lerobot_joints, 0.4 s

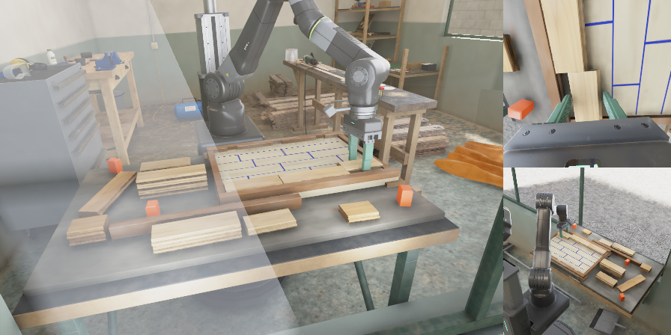R joints -35 49 71 -3 56 -54, 590 280 853, 7 0 -100, -100 0 -7, 60. Torso joints 400. Base. Camera 1297 -157 1226, -88 18 -43, 22 97 -5
{"j1.pos": -34.9, "j2.pos": 49.1, "j3.pos": 71.2, "j4.pos": -2.6, "j5.pos": 56.2, "j6.pos": -53.6, "grip.pos": 55, "t1.pos": 399.6, "forward.pos": 0.0, "left.pos": 0.0, "turn_left.pos": 0.0}

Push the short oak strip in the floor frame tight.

{"j1.pos": -34.3, "j2.pos": 49.8, "j3.pos": 69.6, "j4.pos": -5.5, "j5.pos": 54.3, "j6.pos": -52.6, "grip.pos": 55, "t1.pos": 399.6, "forward.pos": -0.1, "left.pos": -0.1, "turn_left.pos": 0.0}
